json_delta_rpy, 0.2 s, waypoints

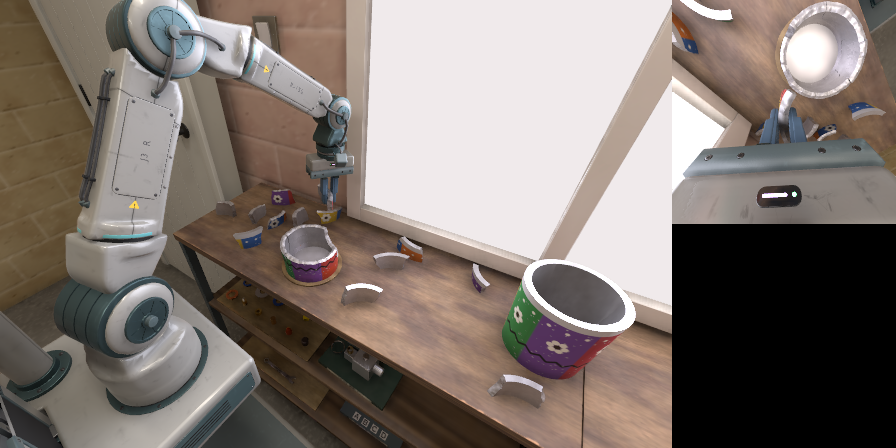R 560 5 155, -6 4 -100, -85 52 7, 12. Camera 35 -432 579, 63 50 -60, 61 -80 -2

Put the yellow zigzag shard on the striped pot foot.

{"arm": {"position": {"x": -23.5, "y": -68.1, "z": -50.0}, "rotation": {"roll": -0.5, "pitch": -0.2, "yaw": -4.0}, "grip": 0.00}}
